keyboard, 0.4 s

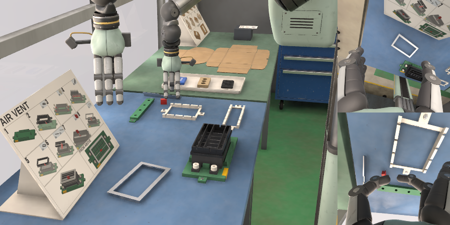R 1 604 1694, 0 100 -1, -1 -1 -100, 13, tips 0 -16 129, 23 103 129, 0 14 131, -23 99 132. L -146 354 1018, 0 100 -1, -6 1 100, 126, tips 0 76 145, 23 -74 147, 0 -74 147, -23 -74 147. Base. Camera 679, -1 38 92, 100 2 0

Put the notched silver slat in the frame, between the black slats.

R> a18 f18 w74 e13
